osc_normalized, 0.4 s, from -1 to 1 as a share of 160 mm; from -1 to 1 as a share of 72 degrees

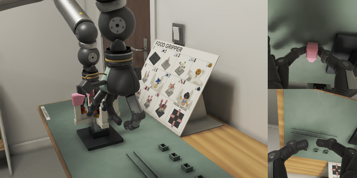R 402 -290 183, 1 0 -100, -28 96 0, 14, tips 0 -17 129, 23 102 129, 0 15 131, -23 102 129. L 452 119 36, 0 1 -100, 2 -100 -1, 16, tips 0 17 144, 23 -90 139, 0 -17 146, -23 -90 139. Base. Camera 172 -856 479, 40 86 -32, 90 -43 -4

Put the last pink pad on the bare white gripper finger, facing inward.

[0.000, 0.000, 0.000, 0.000, 0.000, 0.000, 0.77, 0.000, 0.000, 0.000, 0.000, 0.000, 0.000, 0.000, 0.000, 0.000, 0.000, 0.000, 0.000, 0.001, -0.002, 0.284, -0.006, 0.001, 0.000, 0.98, 0.000, 0.000, 0.000, 0.000, 0.039, 0.015, 0.000, 0.000, 0.000, 0.000, 0.030, 0.017, 0.000, 0.000, 0.000]
